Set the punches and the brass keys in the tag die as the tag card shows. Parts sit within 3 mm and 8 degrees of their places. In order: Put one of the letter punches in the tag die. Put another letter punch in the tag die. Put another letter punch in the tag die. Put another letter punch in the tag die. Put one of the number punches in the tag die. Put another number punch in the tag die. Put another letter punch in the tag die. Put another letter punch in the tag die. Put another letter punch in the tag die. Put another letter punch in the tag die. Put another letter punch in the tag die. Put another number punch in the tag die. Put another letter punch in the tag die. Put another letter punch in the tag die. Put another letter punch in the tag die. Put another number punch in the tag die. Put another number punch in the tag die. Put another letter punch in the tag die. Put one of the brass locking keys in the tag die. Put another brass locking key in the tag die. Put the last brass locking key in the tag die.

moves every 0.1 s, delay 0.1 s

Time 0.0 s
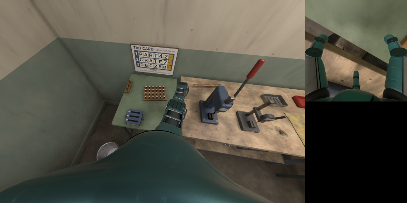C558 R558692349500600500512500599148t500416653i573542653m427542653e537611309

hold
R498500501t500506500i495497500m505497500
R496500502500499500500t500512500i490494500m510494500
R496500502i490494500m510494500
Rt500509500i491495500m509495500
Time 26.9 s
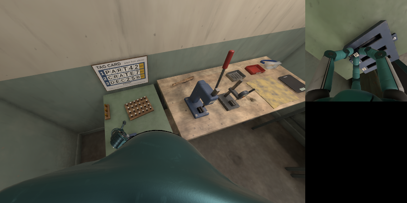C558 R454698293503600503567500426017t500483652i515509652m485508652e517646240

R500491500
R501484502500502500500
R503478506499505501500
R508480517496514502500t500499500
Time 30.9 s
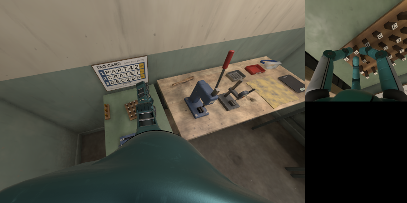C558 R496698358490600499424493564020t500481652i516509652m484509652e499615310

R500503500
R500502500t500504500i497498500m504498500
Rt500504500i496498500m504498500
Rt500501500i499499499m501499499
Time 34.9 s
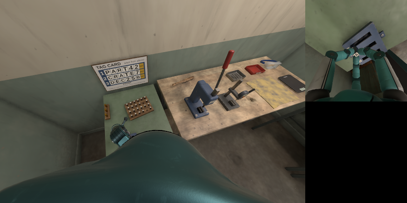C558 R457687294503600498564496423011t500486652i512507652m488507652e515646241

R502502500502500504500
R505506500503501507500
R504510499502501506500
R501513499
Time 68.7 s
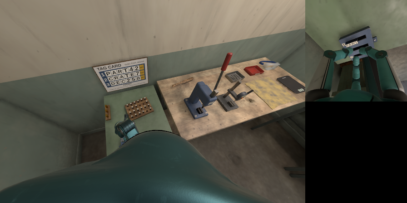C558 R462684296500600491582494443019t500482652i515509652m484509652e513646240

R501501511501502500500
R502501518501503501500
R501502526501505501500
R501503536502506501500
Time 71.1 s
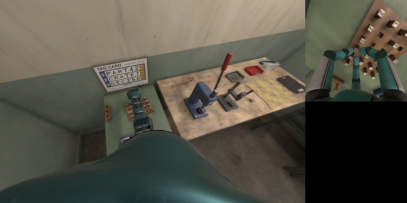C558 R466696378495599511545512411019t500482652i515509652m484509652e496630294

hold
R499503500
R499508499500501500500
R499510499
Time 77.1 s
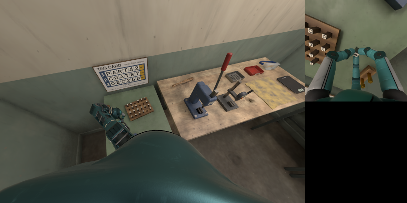C558 R441699332508600502406509467010t500487652i513507652m488507652e466624283

R500504500m504499498
Rm505499498
Ri494497497m505499498
Rm505499498
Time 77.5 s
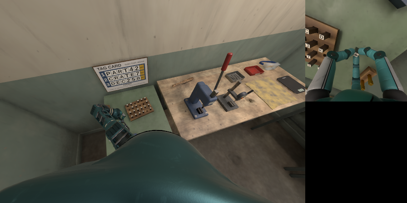C558 R441700332508600503406509467011t500487652i513507652m488507652e467624283

R500501500m505499498
R500504500499502500500m505499498
R500507500498504499500m505499498
R500507500m505499498
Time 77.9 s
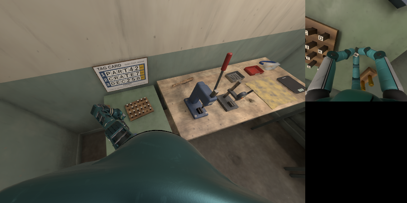C558 R441701332509600501405509469011t500487652i513507652m488507652e466623284

R500506500500501500500m505499498
R500505500t500502499m505500498
R500503500m505500498
R500502500m505500498
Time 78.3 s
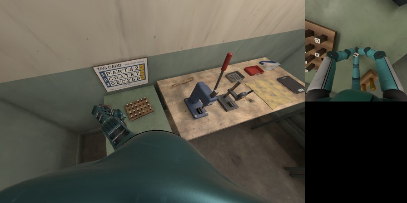C558 R441704332509600501405509471011t500487652i513507652m488507652e463618287

Rm505500498
R500501500m505500498
Rm505500498
Rm504500498
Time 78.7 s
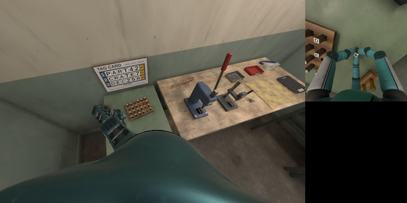C558 R441704332509600501405509471011t500487652i513507652m488507652e462617288

Ri494497497m505499498
Ri495497498m504499499
Rt500501500i499499500m501500500
Rt500499500i501500500m499500500
Rt500498500i501501500m499501500
Rt500497500i502501500m498501500
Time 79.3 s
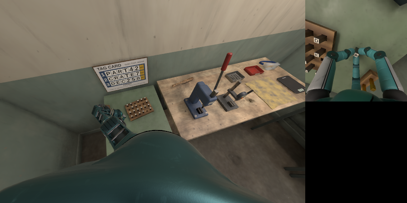C558 R441704332509600501405509471012t500487652i514508652m487507652e462617288

Rt500497500i502501500m498501500
hold
Rt500498500m498501500
R500499500t500498500
R500495500
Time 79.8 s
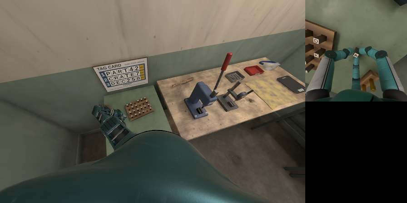C558 R441705332509600501405509471018t500483652i515509652m485509652e462617288

R500490500
R499483500500501501500
R496479501501503503500
R487480503505511509500
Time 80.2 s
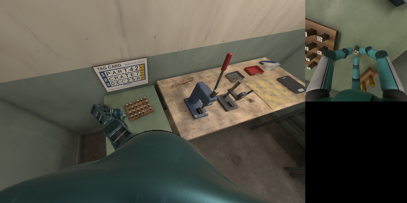C558 R440699332508600501404508472020t500482652i516509652m484509652e466623284

R478484506509519516500
R474490509510526520500
R474493511509530522500
R478494512508533521500
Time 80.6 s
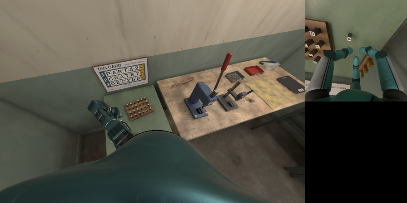C558 R430693336486598515401485503020t500482652i516509652m484509652e469626283

R483493512506535520500
R490493511503536519500
R496494510500537518500
R502495508498538516500
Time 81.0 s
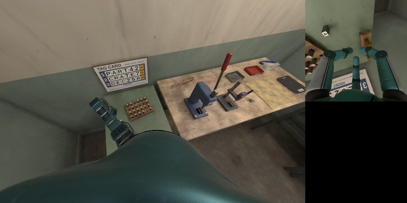C558 R423690341471589534424457549020t500482652i516509652m484509652e473628283

R507497506495538513500
R511500502492538511500
R515502499490538509500
R517505495488537507500
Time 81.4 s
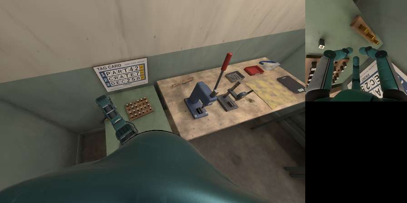C558 R427689343478588542473453584020t500482652i516509652m484509652e478630283

R518506492487535506500
R517505491486531504500
R516505489486528503500
R514505489486524502500
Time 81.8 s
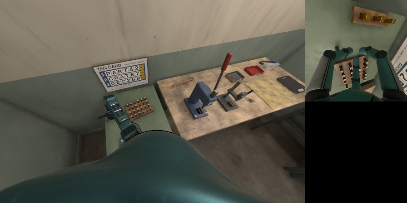C558 R434691339490594532522471593020t500482652i516509652m484509652e483632283

R512505489487521501500
R510505490488518501500
R509506491490515500500
R507508492492511500500
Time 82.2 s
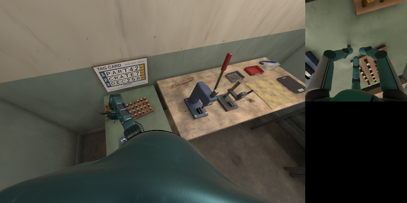C558 R439693335495598517548487587020t500482652i516509652m484509652e486633284

R505510494494508500500
R502509497497505500500
R500506499499502500500
R500503500
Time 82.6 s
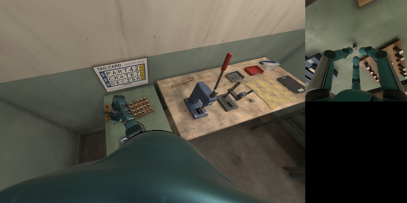C558 R441697332498600509559495580020t500482652i516509652m484509652e487633284

hold
hold
R500500500
R500503500
R500507500
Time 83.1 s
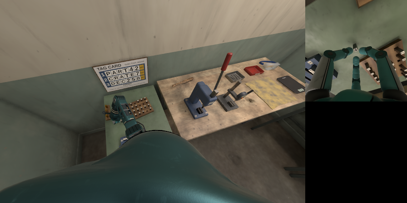C558 R442698332498600508559495580020t500482652i516509652m484509652e487633285

R500509500500500501500
R499510500
R500509499
R500507500t500502500i498499500m502499500
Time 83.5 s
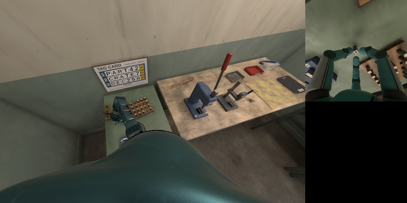C558 R441702332497600508559495580020t500482652i516509652m484509652e487633285

R500505500t500504500i496498500m504498500
R500503500t500504500
Rt500504500i496498500m504498500
Ri496498500m504497500
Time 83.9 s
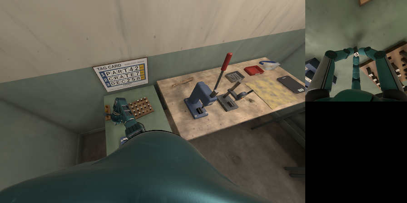C558 R441704332497600508559495580013t500485652i513507652m487507653e487632285

R500500500t500502499i497499498m503498498
Rt500505497i494496496m507496496
R500500500t500508495i490494493m510494493
R500496501t500507497i492495496m509495495
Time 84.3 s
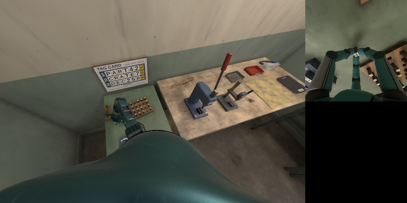C558 R441704332497600508559495580010t500486652i511507652m488507652e487632285

R500490500t500506498m508495496
R500483500t500505498i494496497m507496496
R500477499
R502470497499504500500i495497497m506496496
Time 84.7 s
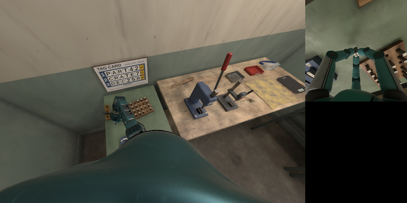C558 R441697332496600509559495580010t500486652i511507652m489507652e487633284

R505467492499510499500
R512475483499523499500m506496497
R518487474499535500500m506496497
R522495470499540500500m506496497
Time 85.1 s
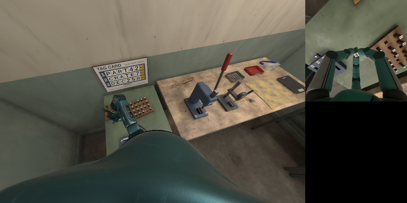C558 R446687325500600508582496557010t500486652i511507652m488507652e494640274

R522498469498541500500m506496497
R521499470498540500500m506496497
R519499472499538500500
R518500474499535501500
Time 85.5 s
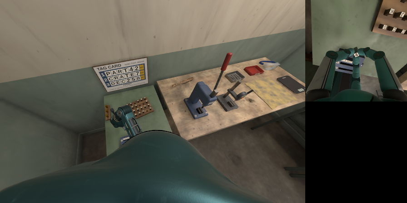C558 R455686312503600505600497501010t500486652i511507652m488507652e504646255

R517500476499532501500
R515500479500528500500
R513500481500525500500
R511502484500522501500
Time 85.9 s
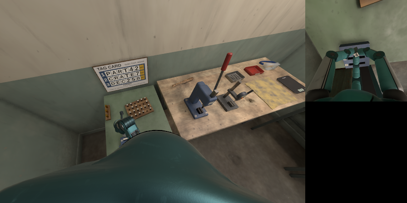C558 R462686303503600502591498458010t500486652i511507652m488507652e512647242

R509504486500519501500
R507508490499514500500
R505510493500509500500
R503509496500505500500
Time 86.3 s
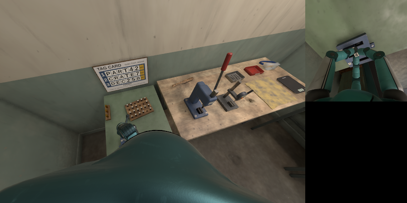C558 R465688298503600501580498440010t500486652i511507652m488507652e516646237

R502506498
R501504499500501499500
hold
R499500500500500500500
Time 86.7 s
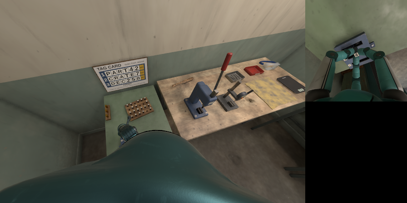C558 R466690297503600501578498437010t500486652i511507652m488507652e518646235

hold
R500500500
R500503499501499502500
R500506498502499503500i496497498m505496497
R500509498
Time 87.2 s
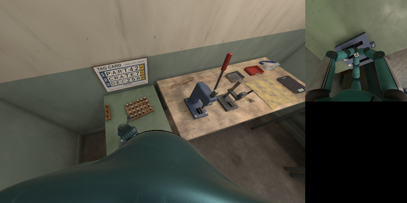C558 R466691297502600502578500438010t500486652i511507652m488507652e519645233

R500512500
R500513500
R499512500i496496497m505496497
R499511500i496496497m505496497
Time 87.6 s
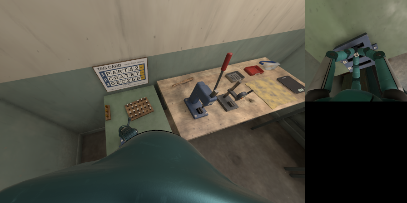C558 R466696297501600503578501438011t500486652i512507652m488507652e520645233

R499509500i496496497m505496497
R499507499i496496498m505496497
R499505499i496496498m505496497
R499505500i496496498m505496497
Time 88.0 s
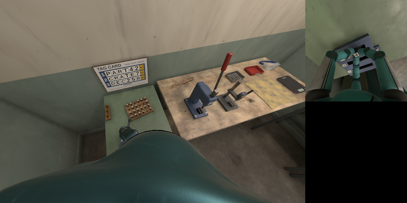C558 R465700297501600503578501438010t500486652i512507651m488507652e520645233

R500505500i496496498m505496498
Ri496497498m505495497
Ri497497498m505495497
R500501500i497497498m505495497
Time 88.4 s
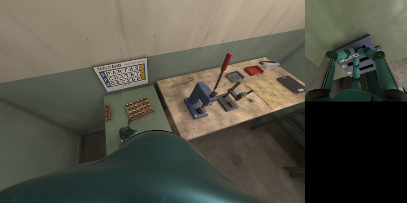C558 R465701297500600503578502438010t500486652i511506651m488507652e520645233

Ri497497498m505495497
Rt500504498i498498499m504496498
Rt500501500i499499500m501499500
Rt500499500i501500500m499500500
Rt500499500i501501500m499501500
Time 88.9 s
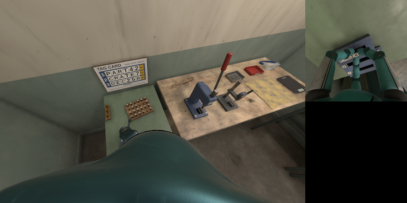C558 R465701297500600503578502438011t500485652i511507652m487507652e520645233

Rt500498500i502501500m498501500
hold
Rt500498500
Ri501501500
R500499500i502501500m499501500
R500495500t500499500
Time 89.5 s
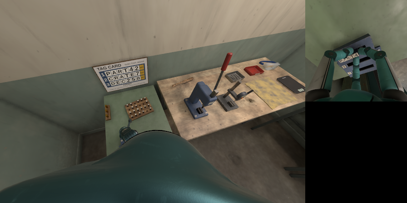C558 R465701297501600503578501438016t500483652i513508652m485508652e520645233

R500490500i502501501
R500483502
R502477506
R505479519501502501500
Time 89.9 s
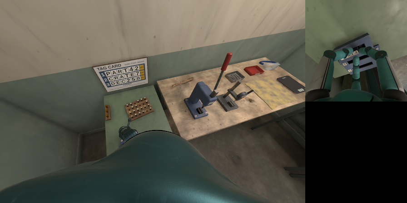C558 R465696297500600503578502438019t500482652i516509653m484509652e519645233

R509485533501505502500
R512492545501506502500
R513498552501507501500
R514501554501507501500
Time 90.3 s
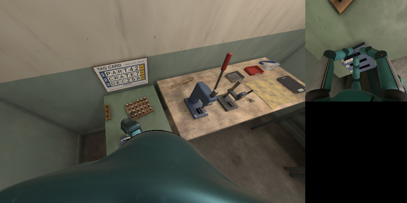C557 R468690310498600505574504433020t500482652i516509653m484509652e514646239

R515501554502507502500
R515500554502507502500
R515500554502507502500
R515500554502507502500
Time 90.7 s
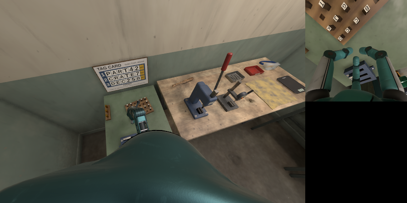C558 R475691337496600506565508425020t500482652i516509653m484509652e507645259

R514500553503507501500
R514500553503508501500
R514501551502507501500
R513501548502506501500
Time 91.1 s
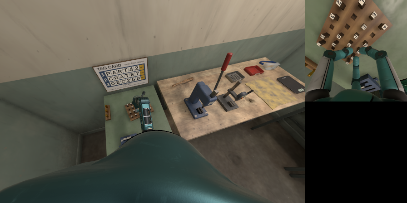C558 R482691360494599509556511418020t500482652i516509653m484509652e505640278

R511500543502506501500
R510500538502505501500
R509501534502505501500
R508503529502504501500
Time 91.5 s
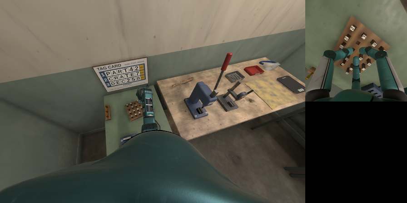C558 R486691377493599511550513415020t500482652i516509653m484509652e506634290

R506505524502503501500
R504507518502503500500
R503509512
R502508507501501500500
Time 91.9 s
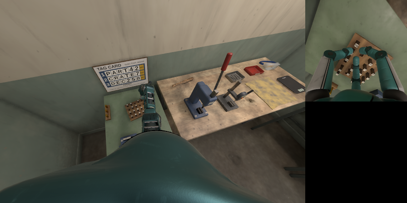C558 R489693388493599513545515412020t500482652i516509653m484509652e506626300

R501506503
R500504500
R500501500
hold
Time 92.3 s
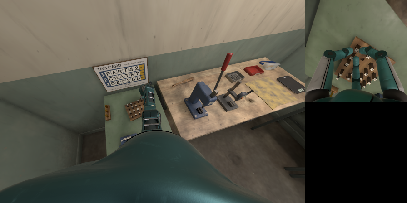C558 R489696390493599514545516412020t500482652i516509653m484509652e506624303

hold
R500503500
R500507500
R500510500
R500511500
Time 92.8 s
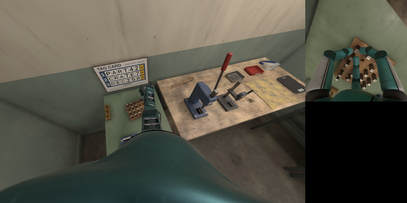C558 R489698390493599514545516412020t500482652i516509653m484509652e506622304

R500510500
R501507500t500503500i497498500m502499500
R501505500499500500500t500505500i495497500m504498500
R500503500
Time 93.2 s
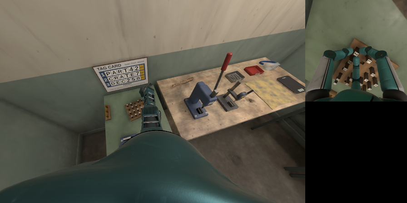C558 R490702390493599514545516412018t500483652i515509653m485509652e506619307

Rt500505500i495497500m504498500
Rt500505500i499500500m500500499
Rt500503498i495497497m504497497
Rt500505497i491495494m509495495
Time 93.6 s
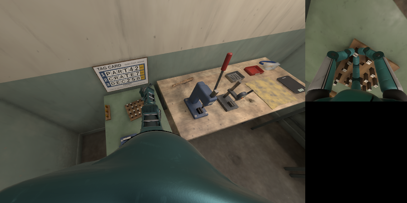C558 R489703390493599514545515412012t500487653i512507654m486508653e506619308

R500500500t500506496i488493493m513493494
R500495501t500505497i490495494m511494495
R500489501i491495496m509495496
R500481500t500504498i491496496
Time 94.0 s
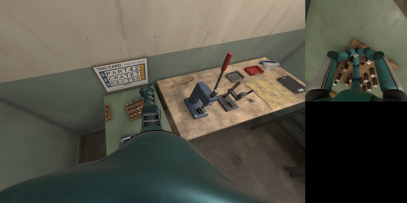C558 R489701390493599513545515412009t500488651i511506652m487507652e506621306

R501474499501499499500i492496496m508496496
R508471499502494493500t500503499i492496496
R516471500502488485500i492496496m508496496
R522478501503480476500i492497496m508496496
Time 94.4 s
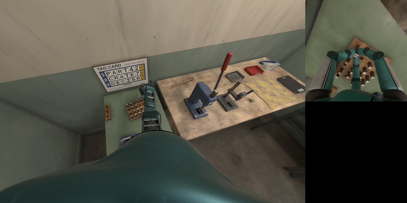C558 R492690390499599516551514415010t500488652i511506653m487507652e506626301

R524486503505474470500
R521489504505472469500
R516487505504471469500i492497496m508496496
R510485506504470470500i492497496m508496496
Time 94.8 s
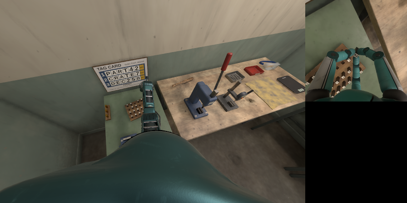C558 R501684391529592527577494437010t500488652i511506653m487507652e505627299

R506484506503469470500i492497496m508496496
R499483506502469470500i492497496m508497496
R493483506501468471500i492497496m508497496
R487483506500468471500t500503499i492497496
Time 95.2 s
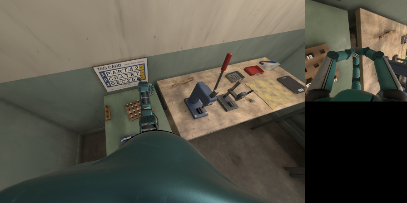C558 R504676395550568553586452481010t500488652i511506653m487507652e501629295

R482485504500468472500i492497496
R476487501498467473500i492498496m508497497
R472490499497467473500i492498496m508497496
R468493497496467473500i492498496m508497496
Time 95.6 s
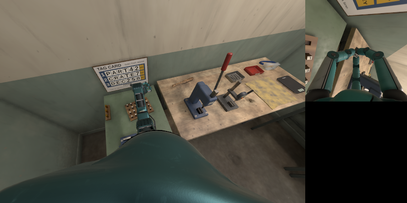C558 R497669397544551574563424515010t500488652i511506653m487507652e499631292

R464496493495466474500i492498496m508497496
R461500489493466475500i491498496m508497496
R460503486492466475500i491498496m508497496
R459507482491466475500i491498496m508497496
